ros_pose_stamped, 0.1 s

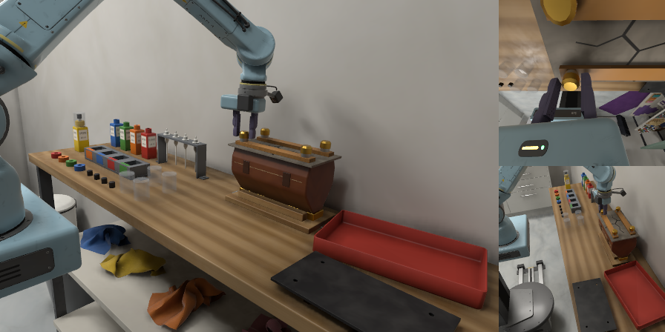R 601 -99 186, 0 1 -100, 22 -98 -1, 33. Base. Camera -27 -654 350, 72 63 -28, 67 -74 5
pose: {position: {x: 0.6006, y: -0.0986, z: 0.1859}, orientation: {x: -0.994, y: -0.108, z: 0.000, w: 0.004}}
gripper: {position: 0.0331}
base: {forward: 0.0000, left: 0.0000, turn_left: 0.000}

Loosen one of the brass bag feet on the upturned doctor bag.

pose: {position: {x: 0.5933, y: -0.0976, z: 0.1849}, orientation: {x: -0.989, y: 0.149, z: -0.001, w: 0.004}}
base: {forward: 0.0000, left: -0.0001, turn_left: 0.000}
